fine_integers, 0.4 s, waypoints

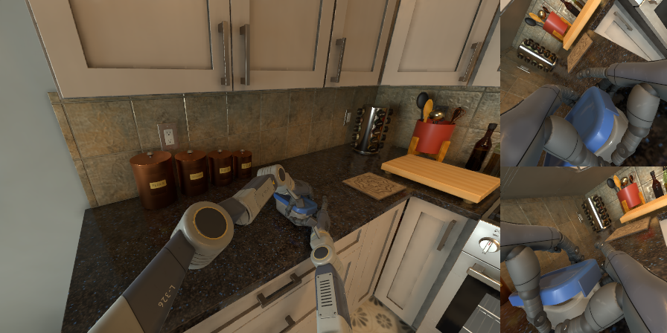R 789 -26 33, 73 62 -30, 69 -66 30, 96, tips 25 -8 124, 27 143 96, 3 77 128, -14 70 124, -31 110 98. L 799 -6 56, 33 0 -94, -65 73 -22, 96, tips 22 12 123, 21 -105 124, 4 -99 127, -16 -131 110, -34 -114 95. Camera 124 22 506, 89 21 -41, 23 -97 0
78874,-2582,3326,-20605,-11648,-17031,9600,2462,-770,12362,2689,14341,9648,308,7736,12789,-1354,7017,12405,-3080,11026,9835,79945,-609,5602,-10365,26265,-1718,9600,2193,1230,12264,2110,-10480,12373,364,-9907,12676,-1562,-13100,10994,-3364,-11426,9508

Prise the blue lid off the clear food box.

78910,-2605,3016,-20635,-11635,-16981,8849,1714,1038,12607,2698,14306,9626,342,7010,12638,-1200,5626,12006,-3115,11134,9724,79969,-542,6657,-10369,26269,-1675,8427,2181,534,12466,2140,-9665,12592,388,-8973,12683,-1577,-13092,11041,-3451,-11687,9242
